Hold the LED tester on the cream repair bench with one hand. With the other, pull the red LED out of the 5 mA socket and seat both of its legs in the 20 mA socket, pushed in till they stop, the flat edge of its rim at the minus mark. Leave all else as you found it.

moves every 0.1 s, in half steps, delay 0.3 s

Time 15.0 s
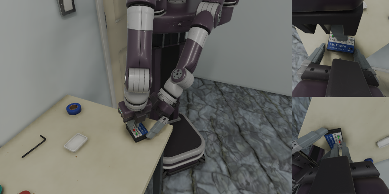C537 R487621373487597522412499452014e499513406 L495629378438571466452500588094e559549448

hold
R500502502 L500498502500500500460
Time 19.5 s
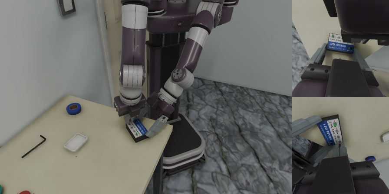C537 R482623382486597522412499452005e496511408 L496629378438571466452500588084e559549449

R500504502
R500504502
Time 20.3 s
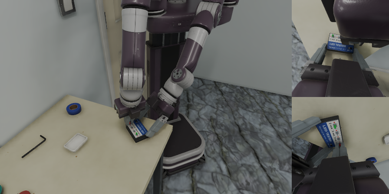C537 R482625382487597522412499452005e496513408 L496629378438571466452500587084e559549448

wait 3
R500498502500500500510
R500498502500500500509
hold
hold
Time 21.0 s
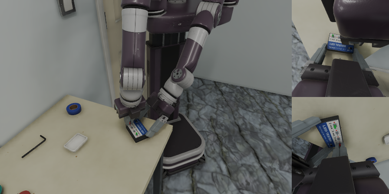C537 R482625382487597522412499452005e496513408 L495629378438571466452500587084e559549449

R503496503
R503492503
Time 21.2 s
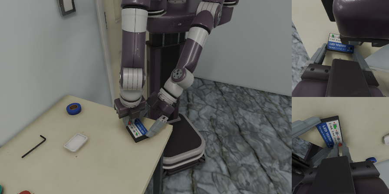C537 R482625382487597522412499452014e496513408 L495629378438571466452500588084e559549449

R500484502
R500474502
R500470502
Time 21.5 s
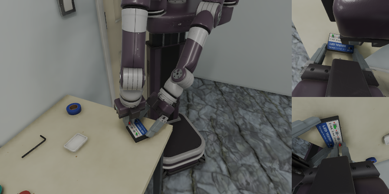C537 R482625382487597522412499452014e496512408 L495629378438571466452500588084e559549449

R500472502
R500480502
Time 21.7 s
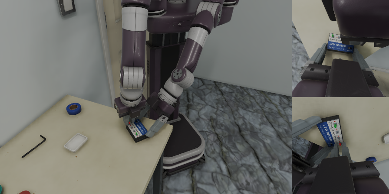C537 R482624382487597522412499452014e496511408 L495629378438571466452500588084e559549449

R500490502
hold
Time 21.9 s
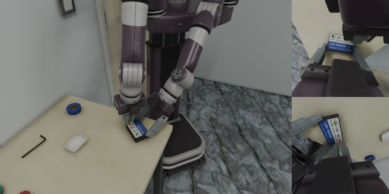C537 R482621382487597522412499452014e496509409 L495629378438571466452500588084e559549448

hold
hold
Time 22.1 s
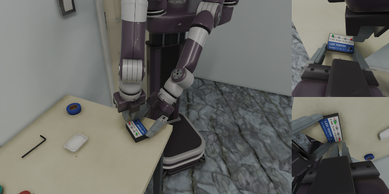C537 R482619382487597522412499452014e496507409 L495629378438571466452500588084e559549448

R501496504500500500540 L500498502500500500510
R501496504500500500540
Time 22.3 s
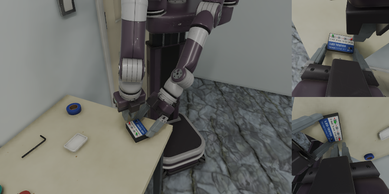C537 R482619382487597522412499452014e496507409 L495629378438571466452500588084e559549449

R502498501500500500540
R502498501500500500518 L503496503
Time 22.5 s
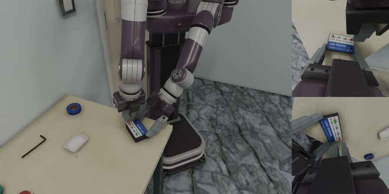C537 R482618382487597522412499452015e496507409 L495629378438571466452500588084e559549449

hold
hold
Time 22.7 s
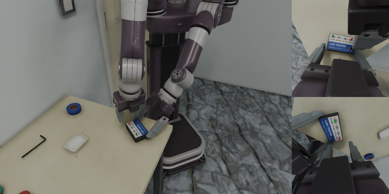C537 R482618382487597523412499452054e496506409 L495629378438571466452500588094e559549448

R502498501498500499500 L503496503
R504498499493500498500 L506492507
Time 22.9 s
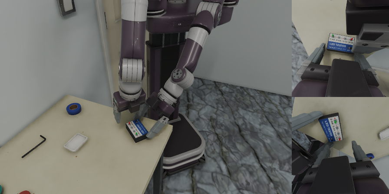C537 R482618382487596523412499452072e496507409 L496629378438571466452500588094e559549448

R509498494488500495500 L511484510
R514498488483500492500 L518476514
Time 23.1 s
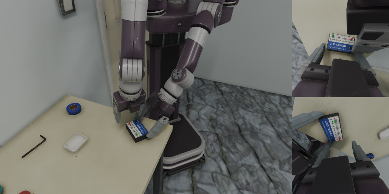C537 R483618382487597522412499452072e496507409 L496629378438571466452500588094e559549448

R519498485479502489500 L527466516
R521500484476502485500 L532456519
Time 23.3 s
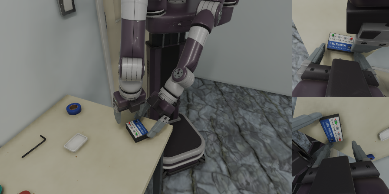C537 R483619382488597519412499452072e496506410 L496628379438571466452500588094e560548449

R522498482473500484500 L534446522
R522498482474500486500 L537436524
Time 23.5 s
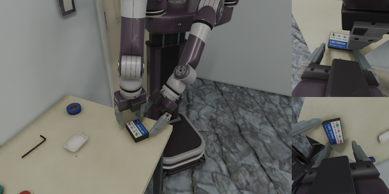C537 R485619380492599513412499452072e496505411 L499626380438571466452500588094e561545450

R520498482476500485500 L539430525
R518500483476500485500 L539432523
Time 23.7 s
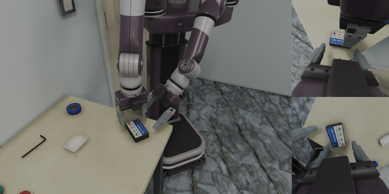C537 R487619378497600504412499453072e495503412 L502621382438570465451500587094e563540451

R514506488481500490500 L532442519
R509514494486500493500 L522460515
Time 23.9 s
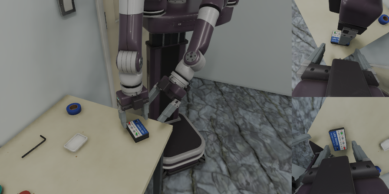C537 R489619375502600494412499453072e495502413 L506613384438570465451500587094e566532453

R505522497 L513478509
R504528499 L505490505
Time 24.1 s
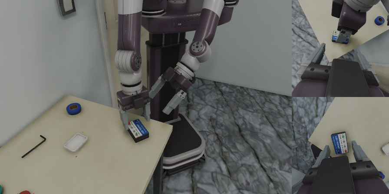C537 R491619374507599486412500453072e494502415 L510606386438570465451501587094e569524456

R502532501
R500530502
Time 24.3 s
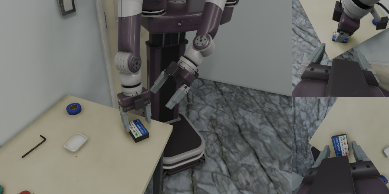C537 R492622373509598482412500453072e494504416 L512603388438571465452500587094e570520458

R500524502
R501516504
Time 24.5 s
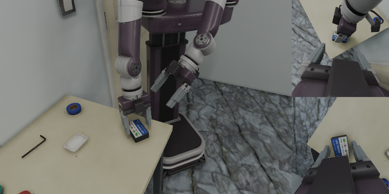C537 R492625373509598482412500453072e493507416 L512602388438571466452500588094e571519458

R501508504
hold
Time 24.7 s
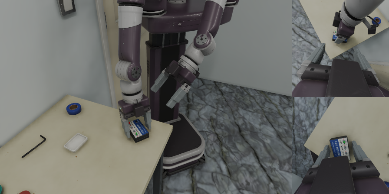C537 R492629372510598482412500453072e493511415 L512602388438571466452500588094e571519458

hold
hold
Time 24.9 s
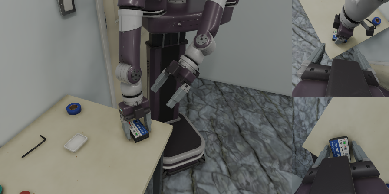C537 R492630373510598482412500453072e493513415 L512602388438571466452500588094e571518458

R502496501498500500460
R503496503500500500460
R500498502500500500460
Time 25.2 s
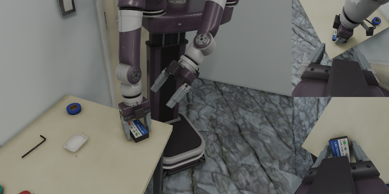C537 R492631373509598482412500453072e493513415 L512602388438571466452500588094e571518458

R500498502500500500490
R500498502500500500490
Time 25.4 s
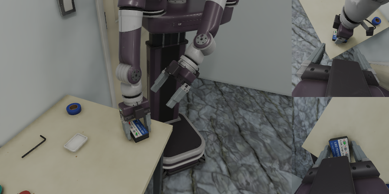C537 R492631372509598481412500453055e493513415 L512602388438571466452500588094e571519458

R500498502500500500490
R501496504
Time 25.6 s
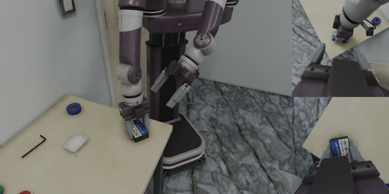C537 R492631373509598482412500453055e493513415 L513602388438571466452500588094e571519458

R501494504
R500488502
R498478499500502500500
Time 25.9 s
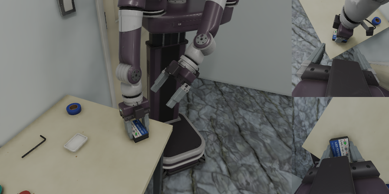C537 R492631372510598482412500453055e493513415 L512602388438571466452500588094e571519458

R491472490500508500500
R480472476500516500500
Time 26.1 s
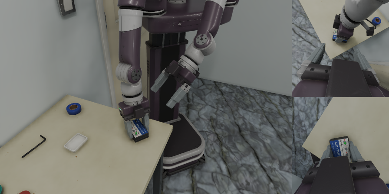C537 R492630373510598482412500453055e493513415 L512602388438571466452500588094e571519458

R465480457500524500500
R450488442500534500500
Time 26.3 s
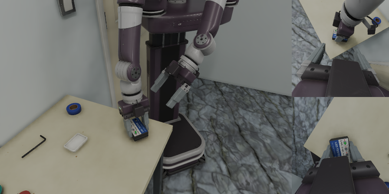C537 R491627372509598481411500454055e493511416 L512602388438571466452500588094e571519458

R442494432498542500500
R439496429499544502500
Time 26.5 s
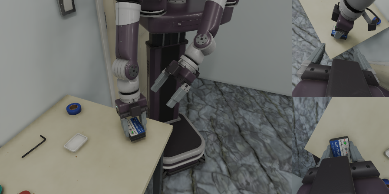C537 R489625368508598481408500461055e492509414 L513602388438571466452500588094e571519458

R441496430499542502500
R444498432498542500500
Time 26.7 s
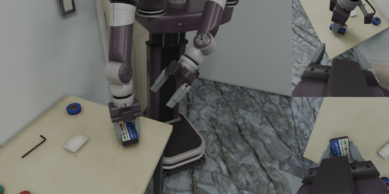C537 R482624361506598480403501475055e490510411 L513602388438571466452500588094e571519458

R450504442498536500500
R463512458499526502500
